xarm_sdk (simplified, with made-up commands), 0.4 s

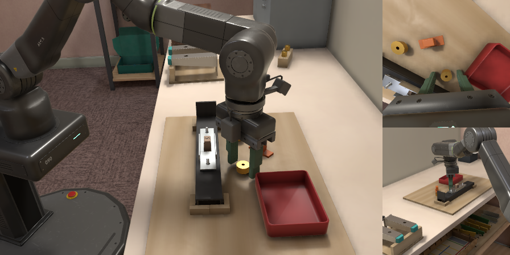R 745 -109 32, 0 -1 -100, 86 -51 0, 50. Camera 889 -666 482, -35 77 -53, 92 38 -6
arm.set_servo_cartesian([744.6, -108.6, 31.7, -179.9, 0.4, 59.1])
arm.set_gripper_position(386)

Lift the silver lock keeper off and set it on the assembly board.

arm.set_servo_cartesian([732.5, -106.7, 70.7, -179.9, 0.4, 72.0])
